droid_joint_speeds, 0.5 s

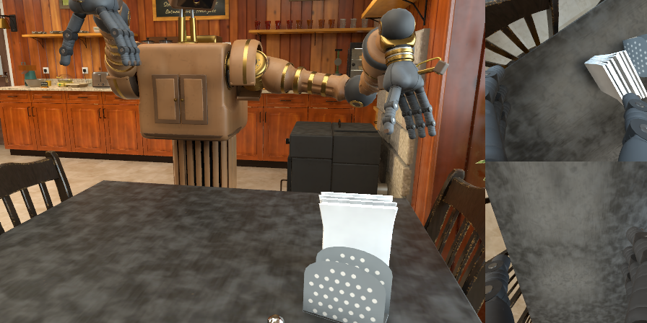R joints 112 -21 5 9 -115 -66, 666 20 431, 0 0 -100, 0 100 0, 126, tips 0 -75 145, 23 74 147, 0 74 147, -23 74 147. L joints 30 76 88 -112 102 -42, 511 654 278, 30 12 -95, 77 -62 17, 126, tips 0 76 145, 23 -74 147, 0 -74 147, -23 -74 147. Torso joints 648. Camera 1413 472 418, -95 -19 -24, -20 98 0

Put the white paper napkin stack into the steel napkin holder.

[0.00, 0.00, 0.00, 0.00, 0.00, 0.00, 0.00, 0.000, 0.000, 0.000, 0.000, 0.000, 0.000, 0.000, 0.000, 0.000, 0.000, 0.000, 0.000, 0.27, -0.51, -0.09, -0.59, 0.14, 0.41, 0.00, 0.000, 0.000, 0.000, 0.000, 0.000, 0.000, 0.000, 0.000, 0.000, 0.000, 0.000, 0.000, 0.001]
